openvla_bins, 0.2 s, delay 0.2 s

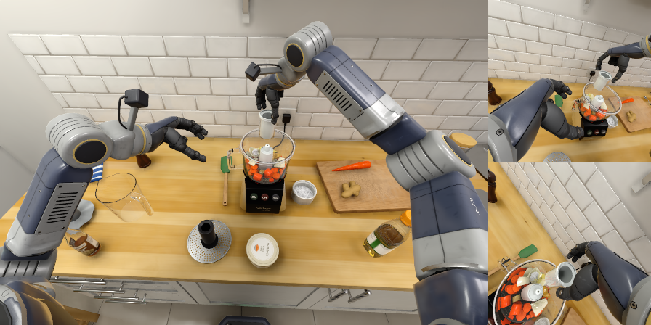R 71 -153 595, 3 67 74, -37 -68 63, 68, tips 15 5 125, 24 88 125, 6 88 126, -10 41 61, -22 40 55. L -108 -44 492, 74 39 56, 14 72 -68, 75, tips 15 -2 125, 24 -92 125, 6 -92 126, -10 -40 66, -21 -39 60. Base. Head 2 46. Camera 656, 0 -69 -72

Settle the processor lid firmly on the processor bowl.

129 117 114 128 128 128 197 128 128 128 128 128 128 128 128 128 128 128 128 128 128 128 128 128 128 128 128 128 199 128 128 128 128 128 128 128 128 128 128 128 128 128 128 128 128 128 128 128 128
